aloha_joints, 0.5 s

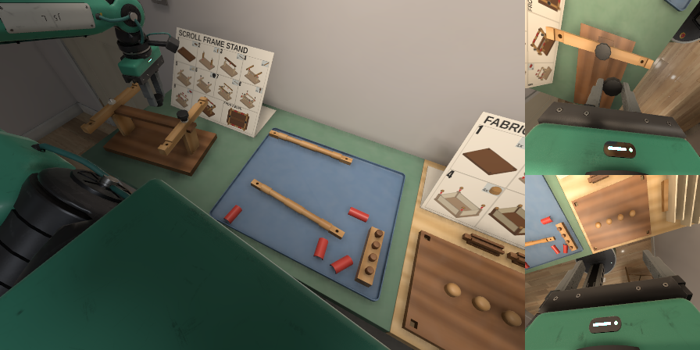R joints 116 65 -93 118 -70 103 -125, 462 -319 388, 0 0 -100, 0 -100 0, 110. L joints 26 109 -37 106 -76 77 118, 396 624 253, 0 0 -100, -92 -40 0, 34. Torso joints 668. Base. Head 37 53. Camera 113 45 650, 48 36 -80, 60 -80 0
[0.462, 1.899, -0.641, 1.850, -1.324, 1.347, 2.059, 0.31, 2.032, 1.135, -1.631, 2.065, -1.225, 1.790, -2.179, 1.00, 0.668, 0.000, 0.000, 0.000, 0.639, 0.921]

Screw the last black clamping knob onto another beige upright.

[0.407, 1.872, -0.632, 1.483, -1.275, 1.402, 2.262, 0.22, 2.033, 1.134, -1.631, 2.064, -1.225, 1.791, -2.179, 1.00, 0.667, 0.000, 0.000, 0.000, 0.636, 0.921]
